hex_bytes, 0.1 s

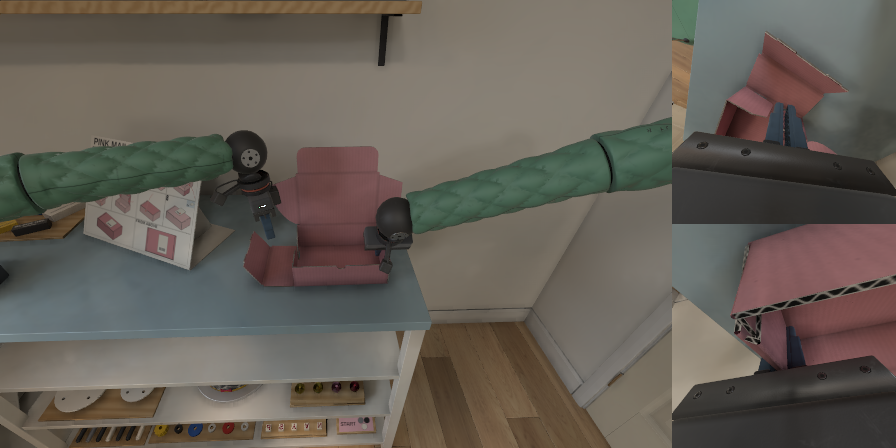R 124 533 617, -2 87 50, -100 0 -4, 8. L -164 444 585, 11 99 -1, -36 5 93, 4. Base. Head -2 35. Camera 562, 0 58 81, 100 0 0

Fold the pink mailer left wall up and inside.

800800800800800800F5B8658257D280B7D169BFED800800800800800
